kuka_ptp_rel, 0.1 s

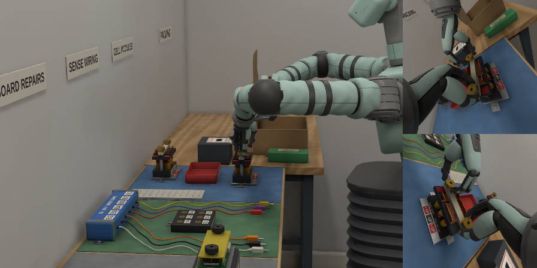R joints 96 48 -82 102 85 -59 56, 541 -14 103, -1 -2 -100, 73 68 -2, 24, tips 14 22 104, 21 59 105, 6 59 105. L joints 91 63 -80 112 92 -53 35, 515 90 103, 0 1 -100, -61 79 1, 24, tips 13 -23 104, 20 -60 105, 5 -59 105. Torso joints 188. Base. Camera -158 1972 588, 39 -90 -21, -92 -39 -2

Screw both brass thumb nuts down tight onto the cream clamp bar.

R: PTP_REL {A1 -2.13, A2 -1.07, A3 3.36, A4 -4.52, A5 12.19, A6 -2.47, A7 -20.50}
R: GRIP(25.2)
L: PTP_REL {A1 1.42, A2 -1.59, A3 -1.11, A4 2.42, A5 -4.23, A6 -8.70, A7 19.59}
L: GRIP(27.6)
L: SET_thumb({thumb_x -0.1, thumb_y 1.4, thumb_z 0.0})
